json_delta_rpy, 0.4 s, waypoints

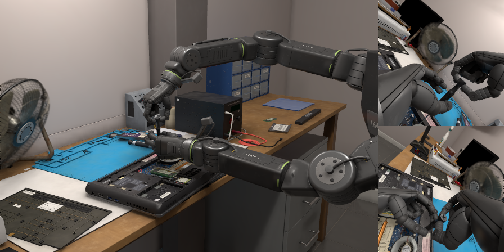R 665 -243 139, 3 6 -100, 91 40 5, 2, tips 14 28 89, 15 49 92, 5 38 53, -9 36 47, -18 35 43. L 662 -235 110, 23 -97 1, -97 -23 0, 23, tips 13 -22 105, 20 -57 106, 5 -57 105, -8 -34 55, -18 -33 50. Camera 731 846 450, -14 -95 -28, -99 14 0

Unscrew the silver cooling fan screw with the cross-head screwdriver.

{"right": {"position": {"x": -1.7, "y": -1.0, "z": 0.6}, "rotation": {"roll": 0.7, "pitch": -0.9, "yaw": -56.7}, "grip": 0.00, "thumb": {"thumb_x": 3.4, "thumb_y": 12.8, "thumb_z": -5.4}, "index": {"index_x": 3.2, "index_y": -13.4, "index_z": -8.3}, "middle": {"middle_x": 0.0, "middle_y": 0.0, "middle_z": -0.1}, "ring": {"ring_x": 0.6, "ring_y": -1.5, "ring_z": 0.5}, "little": {"little_x": 0.6, "little_y": -0.7, "little_z": 0.6}}, "left": {"position": {"x": 0.0, "y": 0.5, "z": -0.1}, "rotation": {"roll": 0.1, "pitch": 0.0, "yaw": 0.3}, "grip": 0.30, "thumb": {"thumb_x": -0.1, "thumb_y": -0.1, "thumb_z": 0.0}, "index": {"index_x": 0.0, "index_y": 0.8, "index_z": 0.0}, "middle": {"middle_x": 0.0, "middle_y": 0.7, "middle_z": 0.0}, "ring": {"ring_x": -0.1, "ring_y": -0.7, "ring_z": -0.4}, "little": {"little_x": 0.2, "little_y": 0.0, "little_z": 0.1}}}
